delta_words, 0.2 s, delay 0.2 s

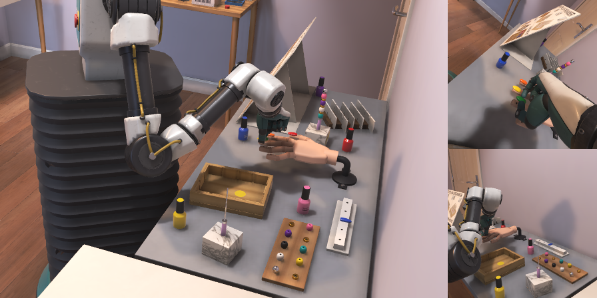R 161 679 1241, 1 100 3, 35 -3 94, 3, tips 18 34 106, 19 58 108, 6 45 64, -10 42 57, -22 41 52. Camera 761, 4 50 87, 100 -7 0

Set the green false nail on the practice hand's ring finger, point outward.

R left 1 down 17 near 1 ccw 1 close 3t499502498i501496498m500500501r499501500l500500500
